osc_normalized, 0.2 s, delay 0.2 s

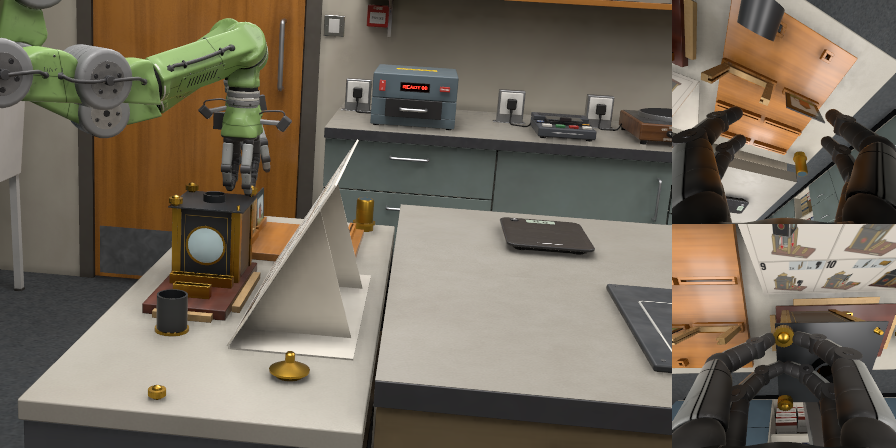R 458 240 170, 0 0 -100, -1 -100 0, 17, tips 18 -16 146, 18 17 146, -18 5 143, -18 -6 143. L 439 469 172, 18 8 -98, -38 92 0, 93, tips 18 54 147, 18 -54 146, -18 -54 147, -18 54 147. Base. Camera 767 -1437 543, -7 97 -25, 99 9 6

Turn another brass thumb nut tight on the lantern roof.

[0.032, 0.037, -0.001, -0.010, -0.005, -0.683, 0.96, 0.000, 0.000, 0.000, 0.000, 0.000, 0.000, 0.000, 0.000, 0.000, 0.000, 0.000, 0.000, 0.000, 0.000, 0.000, 0.000, 0.000, 0.000, -0.48, 0.000, 0.000, 0.000, 0.000, 0.000, 0.000, 0.000, 0.000, 0.000, 0.000, 0.000, 0.000, 0.000, 0.000, 0.000]
